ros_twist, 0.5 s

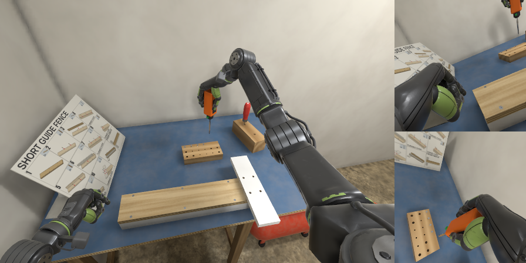R 655 -375 1060, 1 1 -100, 88 47 1, 35, tips 16 22 124, 21 71 125, 4 71 125, -12 70 121, -28 67 110. L 507 73 908, 30 -47 -83, -85 26 -46, 0, tips 21 -44 80, 17 -48 124, 6 -44 75, -10 -40 66, -22 -38 59. Base. Camera 101 -41 1447, 69 -35 -63, -45 -89 0

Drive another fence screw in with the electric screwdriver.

right_twist: {linear: {x: 0.050, y: 0.186, z: -0.051}, angular: {x: 0.01, y: -0.01, z: 0.54}}
right_gripper: {position: 0.020}
right_thumb: {thumb_x: -0.002, thumb_y: 0.000, thumb_z: 0.000}
right_index: {index_x: 0.000, index_y: 0.000, index_z: 0.000}
right_middle: {middle_x: 0.000, middle_y: -0.002, middle_z: -0.002}
right_ring: {ring_x: 0.000, ring_y: 0.000, ring_z: 0.000}
right_little: {little_x: 0.000, little_y: 0.000, little_z: 0.000}
left_twist: {linear: {x: 0.000, y: 0.002, z: 0.000}, angular: {x: 0.00, y: 0.00, z: 0.00}}
left_gripper: {position: 0.000}
left_thumb: {thumb_x: 0.000, thumb_y: 0.000, thumb_z: 0.000}
left_index: {index_x: 0.000, index_y: 0.000, index_z: 0.000}
left_middle: {middle_x: 0.000, middle_y: 0.000, middle_z: 0.000}
left_ring: {ring_x: 0.000, ring_y: 0.000, ring_z: 0.000}
left_little: {little_x: 0.000, little_y: 0.000, little_z: 0.000}
cmd_vel: {linear: {x: 0.000, y: 0.000}, angular: {z: 0.000}}
